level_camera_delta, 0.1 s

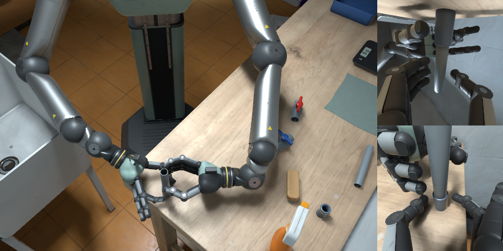R -70 912 406, 82 40 -41, -43 -5 -90, 45, tips 0 -32 145, 23 100 132, 0 31 146, -23 101 130. L -56 842 403, -100 -1 -5, 5 0 -100, 39, tips 0 29 145, 23 -28 147, 0 -28 147, -23 -28 147. Camera 940, 0 82 57, 100 0 0

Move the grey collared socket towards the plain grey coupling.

R493496503500500500501t500499500i500502498m500501500r500501499 L509498500500500500501t500500500i500501500m500500500r500500500
